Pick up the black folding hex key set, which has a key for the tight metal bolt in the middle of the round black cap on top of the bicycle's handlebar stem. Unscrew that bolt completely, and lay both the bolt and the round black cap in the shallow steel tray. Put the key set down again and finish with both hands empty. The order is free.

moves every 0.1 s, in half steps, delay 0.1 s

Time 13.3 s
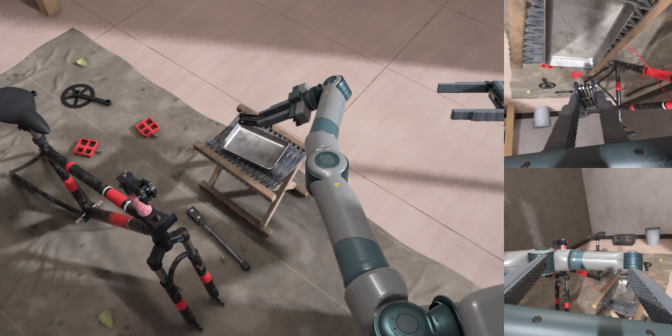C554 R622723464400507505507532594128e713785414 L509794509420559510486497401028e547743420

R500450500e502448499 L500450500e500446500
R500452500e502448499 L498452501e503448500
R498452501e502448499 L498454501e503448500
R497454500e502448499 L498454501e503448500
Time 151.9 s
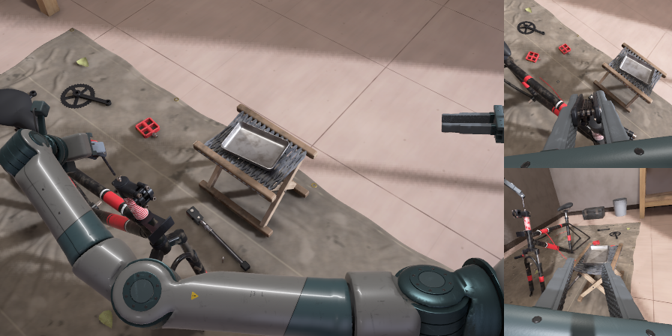C554 R631753470406526524531533589045e722771383 L412724425517575564596473507028e461688325

hold
hold
hold
hold
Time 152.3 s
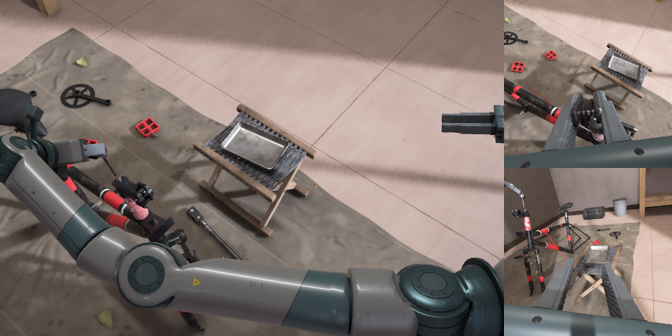C554 R631753470406526524531533589045e722771383 L412725424525572564596471495028e462689332

L500508503502506499500
L502514503503510498500
L502518503503510498500
L503518500
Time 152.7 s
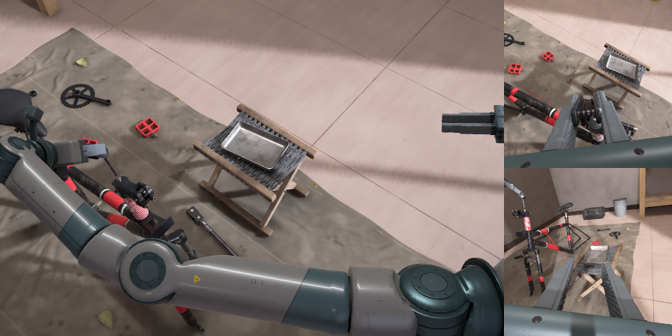C554 R631753470406526524531533589045e722771383 L412726425528571564595471491028e462690334

L502516499
L502514499
L499514498
L500514500
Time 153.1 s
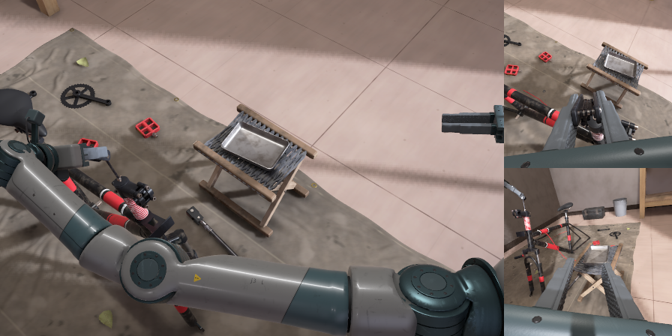C554 R631753470406526524531533589045e722771383 L413728424529571564595471490028e462691334

hold
hold
hold
L497506500497490502500
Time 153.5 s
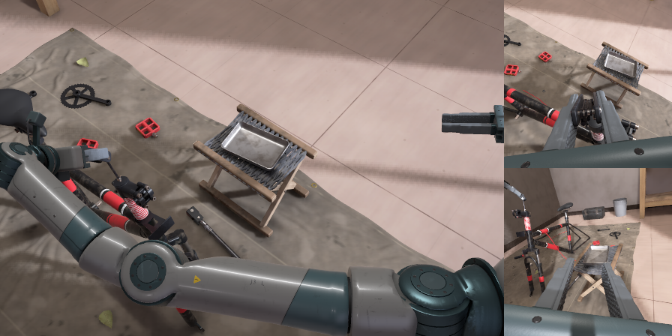C554 R631753470406526524531533589045e722771383 L413729424529571564595471490028e462691334

L496504498492476503500
L495504496486458508500
L498504497483446510500
L500504497479436512500
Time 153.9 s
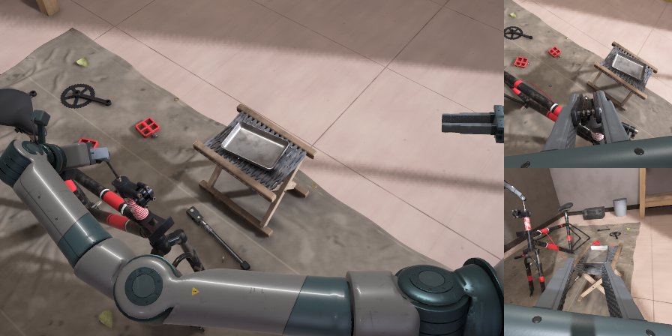C554 R631753470406526523531533589045e722771383 L413729424519574564596472504028e461690326

L500504497478432514500
L502504496478430514500
L502506499477430512500
L502506499477428512500
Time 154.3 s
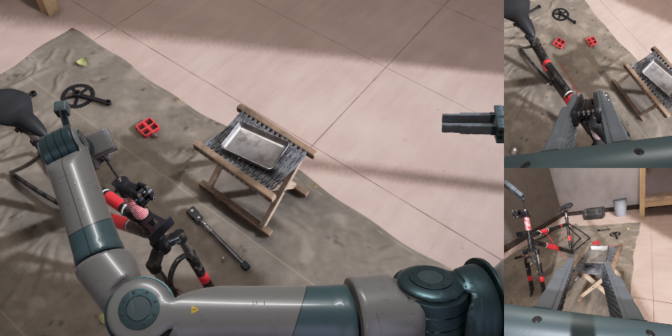C554 R631753470406526524531533589045e722771383 L414728424489582556589482542028e461683313

L500506500477428512500
L500506500477426512500
L497504500478426511500e502534582
L499504498478426511500
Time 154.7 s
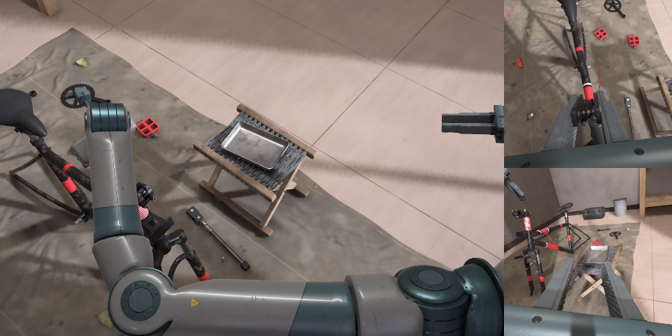C554 R631753470406526523531533589045e722771383 L414728424465586536566496575028e461686318

L500504500478426511500
L500504500477426512500
L500504500477426512500
L503504500479426512500
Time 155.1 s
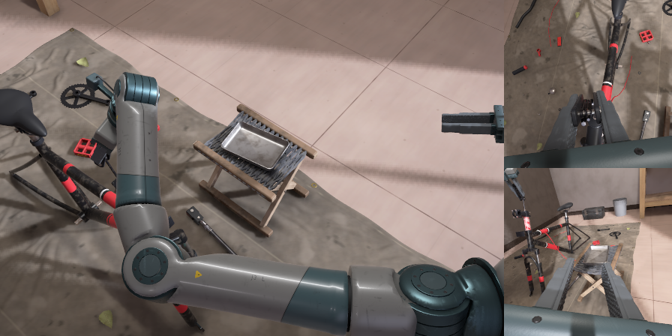C554 R631753470406526524531533589045e722771383 L414728424450586508531509595028e463692336

L503504500479426512500
L503504500479426512500
L504504502478428511500
L505504504481436508500e560474629
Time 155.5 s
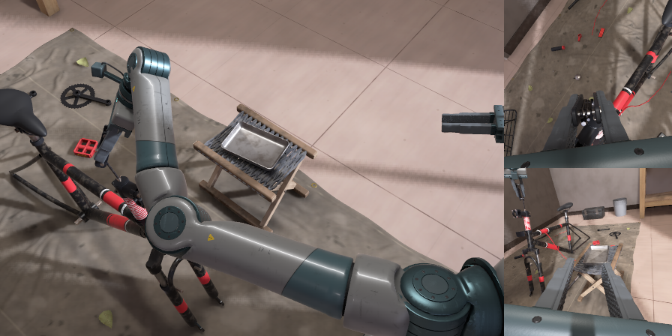C554 R631753470406526524531533589045e722771383 L414728423448582477490521597028e469695357

L505504504486448508500
L502502503492468506500
L500500503
L495494503498494501500
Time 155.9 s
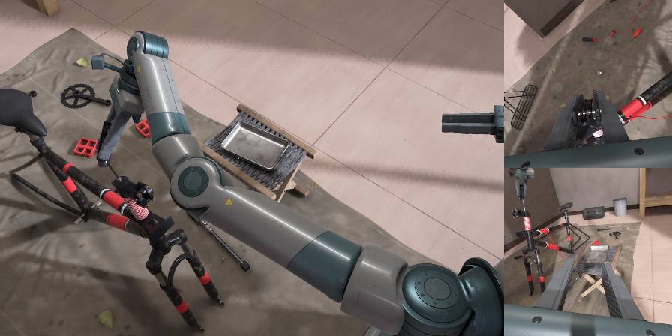C554 R631753470406526524531533589045e722771383 L415728424453577457463527589028e478692376

L493486505500500500500
L493486505503514498500
L493492505508532494500
L493498500514550492500
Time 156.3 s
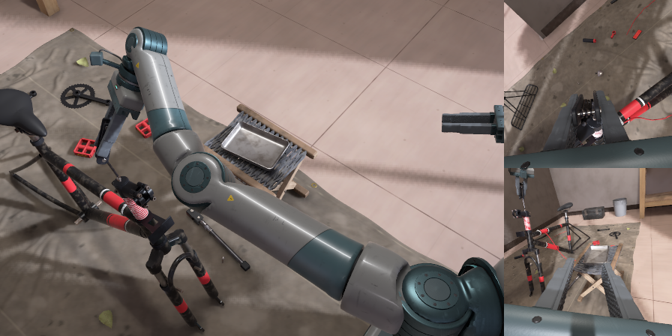C554 R631753470406526524531533589045e722771383 L415725424452578459465526590028e479690377

L494500499516564488500e435508372
L496500498521570488500
L496498498520574486500
L497500500522576486500
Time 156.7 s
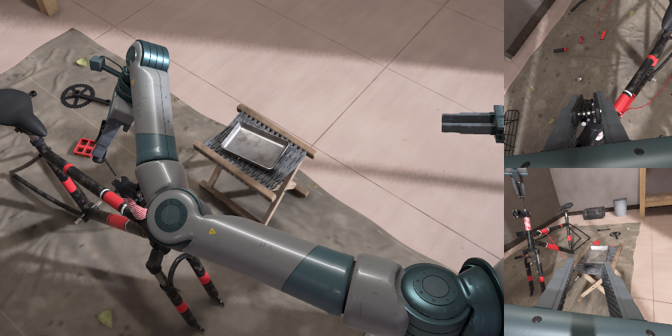C554 R631753470406526523531533589045e722771383 L414725424446583484499519598028e470692359

L496500501522576486500
L496500501522576486500
L497500502522576486500
L495500503522576486500
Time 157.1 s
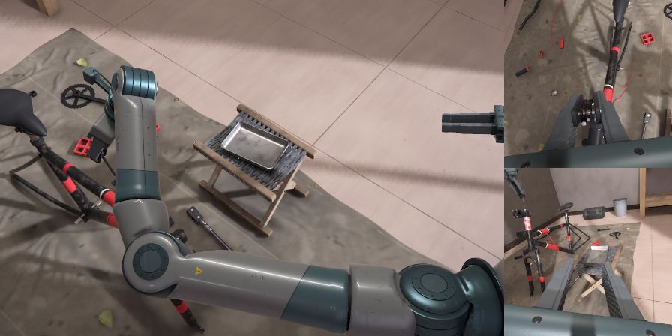C554 R631753470406526523531533589045e722771383 L413724424452586515540506592028e463691337

L495502503524576485500
L495502503524576485500
L494504502524576485500
L495502503527576486500
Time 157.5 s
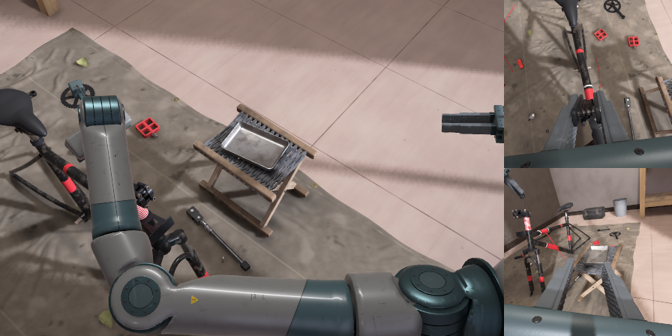C554 R631753470406526523531533589045e722771383 L413724424471586542574492567028e461686321

L492502503527574486500
L492500503528574487500
L491502504525572487500
L493502505523566488500
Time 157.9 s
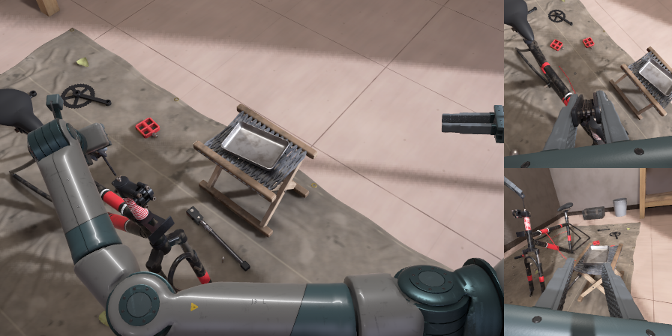C554 R631753470406526524531533589045e722771383 L412724424500580560593478530028e461685316

L496504505520556490500e502520585
L501506504514540495500
L501506502508524497500
L501506502
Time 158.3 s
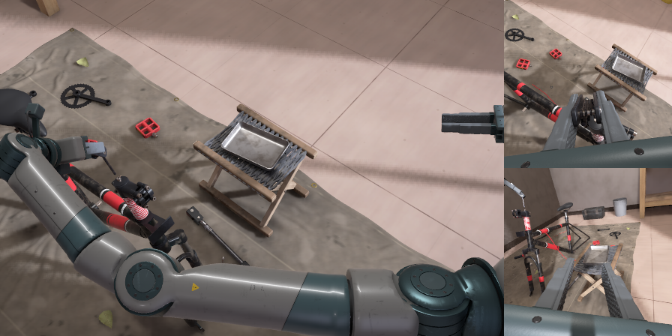C554 R631753470406526524531533589045e722771383 L412724425522573565596472499028e461689328

hold
L498506501
hold
hold
L497510502502508499500
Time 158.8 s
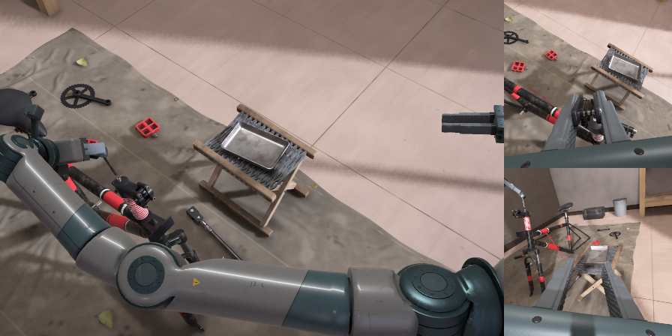C554 R631753470406526524531533589045e722771383 L412725425525572564596471496028e462689331

L498514501503512498500
L501518502503512498500
L503518500
L502516499
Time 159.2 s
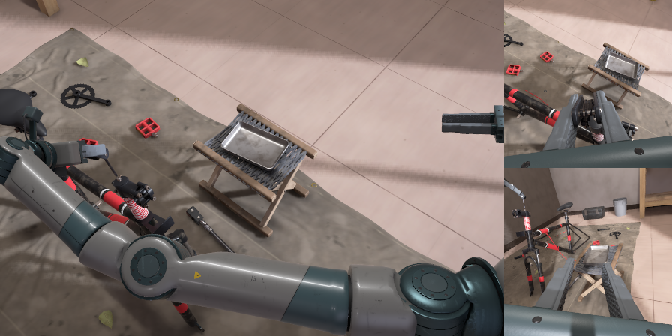C554 R631753470406526524531533589045e722771383 L412726425529571564595470490028e462689336

L502514499
L500512500
L502512499
hold
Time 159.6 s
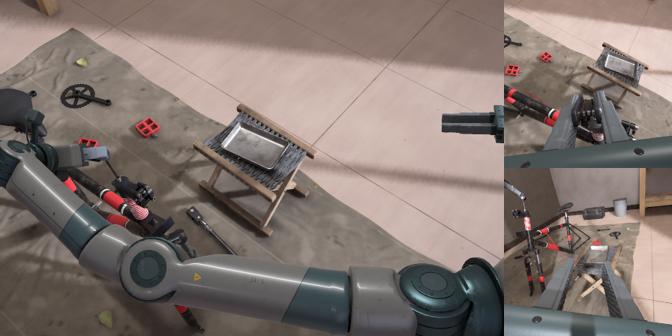C554 R631753470406526524531533589045e722771383 L413727425529571565595471490028e462690334

L500514500
L500514500
hold
hold
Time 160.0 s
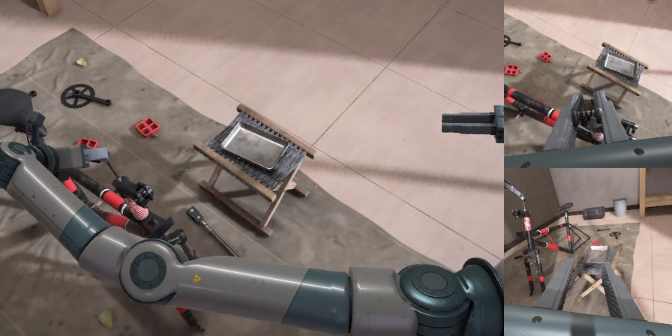C554 R631753470406526524531533589045e722771383 L413728424529571564595470490028e462690334

hold
L497506500496490501500
L496504498491476504500
L496504498486458508500
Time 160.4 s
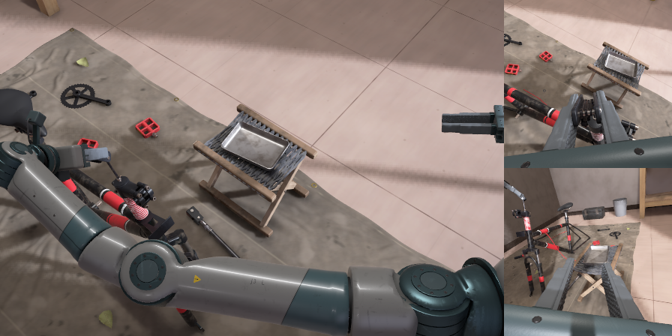C554 R631753470406526524531533589045e722771383 L413728425528571564595470492028e462690333

L498504497481446511500
L499504498480436514500
L500504497479432515500
L500506497478430514500
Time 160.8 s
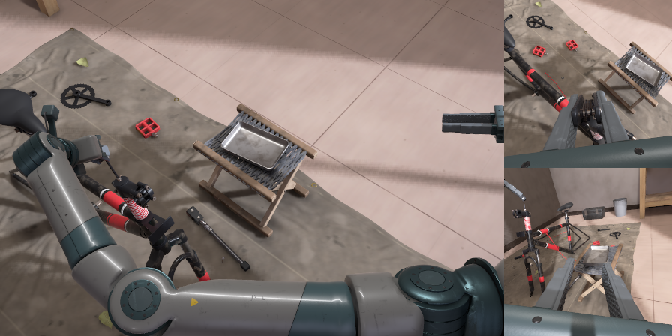C554 R631753470406526524531533589045e722771383 L413728424504579561594477523028e461686318

L500506497478430514500
L499506498479428512500
L499506498479428512500
L499506498479426512500
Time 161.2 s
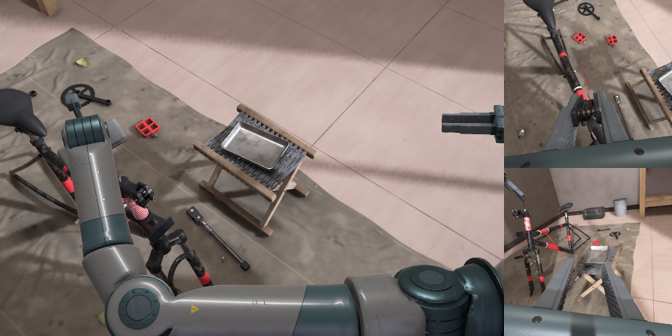C554 R631753470406526523531533589045e722771383 L414728424476585548579489560028e461683314

L499504498478426511500
L499504498477426512500
L499504498477426512500
L500504500477426512500e521532625
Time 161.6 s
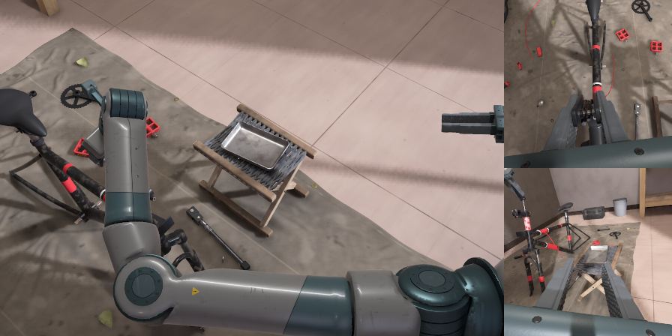C554 R631753470406526524531533589045e722771383 L414728424456586523550502587028e461689326

L500504500479426512500
L500504500479426512500
L500504500479426512500
L501504502479426512500
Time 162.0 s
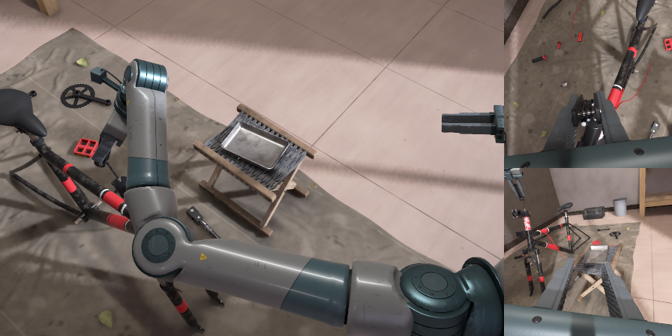C554 R631753470406526524531533589045e722771383 L414728424446584493511515598028e465694346

L504504502479426512500
L505504504481436511500e561478626
L505504504484448509500
L504502502492468506500
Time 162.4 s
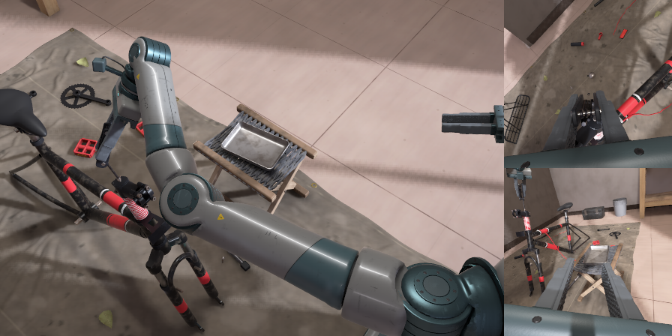C554 R631753470406526524531533589045e722771383 L414728424449578463472526593028e474694368

L500500503497482502500
L497494502
L493486505500500500500
L493486505503514498500
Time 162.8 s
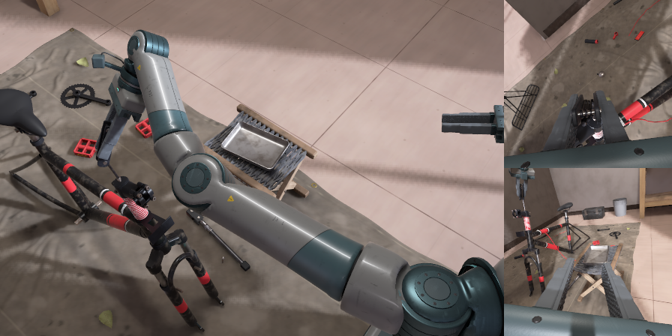C554 R631753470406526524531533589045e722771383 L415727424452576456462527588028e480691377

L492490503509532496500
L493498500514550492500e439508391
L494500499517562490500
L496500498520570486500
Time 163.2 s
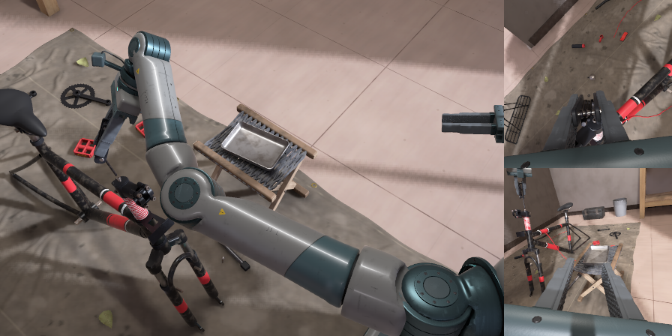C554 R631753470406526523531533589045e722771383 L414725424447579469479523595028e475692370

L497500500520574486500
L496500501522576486500
L496498501522576486500
L494498502522576486500
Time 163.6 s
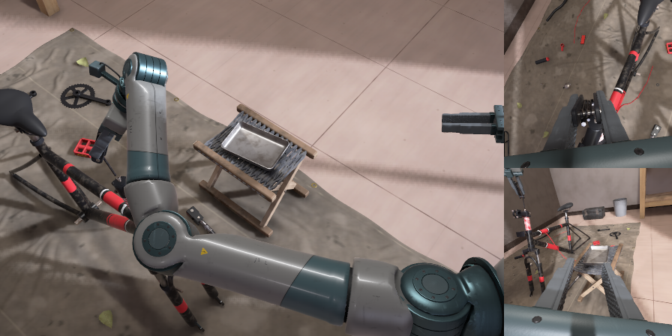C554 R631753470406526523531533589045e722771383 L413724424446584500519513597028e465692348

L497498502522574486500
L495500503522574486500
L497502502524576485500
L495504503524576485500
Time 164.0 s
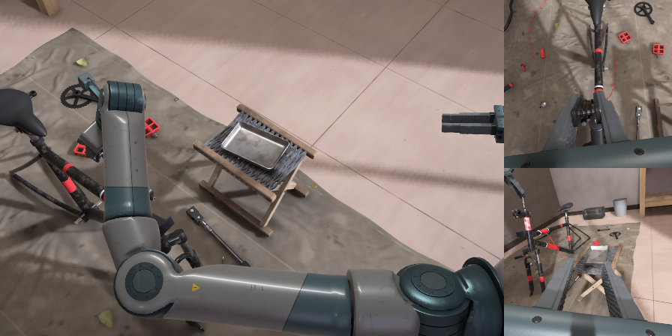C554 R631753470406526523531533589045e722771383 L413724424458586529557500582028e461688328

L495504503525576487500
L494502502525574487500
L492502503525574487500
L492500503527572486500
